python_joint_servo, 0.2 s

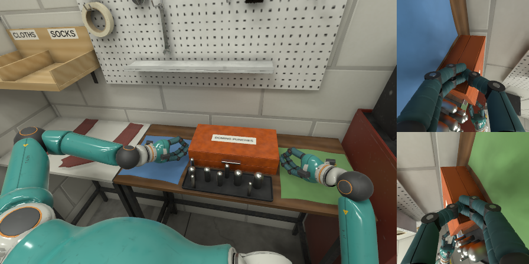R joints 29 45 41 124 -100 75 -18, 516 -354 70, 77 50 -40, -33 -22 -92, 0, tips 0 -4 144, 12 1 145, -12 1 145. L joints 113 70 -83 136 -161 52 85, 538 13 70, 72 -57 -41, 32 -25 91, 0, tips 0 6 145, 12 -2 146, -12 -1 145. Torso joints 318. Base. Camera -34 -179 596, 77 18 -61, 17 -98 -7
right.servo_j([0.514, 0.783, 0.716, 2.165, -1.753, 1.315, -0.322])
right.gripper.move(0.000)
right.move_thumb(0.000, -0.004, 0.144)
right.move_index(0.012, 0.001, 0.145)
right.move_middle(-0.012, 0.001, 0.145)
left.servo_j([1.967, 1.227, -1.452, 2.379, -2.815, 0.914, 1.488])
left.gripper.move(0.000)
left.move_thumb(0.000, 0.006, 0.145)
left.move_index(0.012, -0.002, 0.146)
left.move_middle(-0.012, -0.001, 0.145)
torso.move(0.318)
base.move(0.000, 0.000, 0.000)

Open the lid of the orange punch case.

right.servo_j([0.520, 0.786, 0.708, 2.168, -1.751, 1.315, -0.313])
right.move_thumb(0.000, -0.006, 0.144)
right.move_index(0.012, 0.002, 0.146)
right.move_middle(-0.012, 0.002, 0.146)
left.servo_j([1.974, 1.217, -1.450, 2.373, -2.805, 0.911, 1.484])
left.move_thumb(0.000, 0.006, 0.144)
left.move_index(0.012, -0.003, 0.146)
left.move_middle(-0.012, -0.002, 0.146)
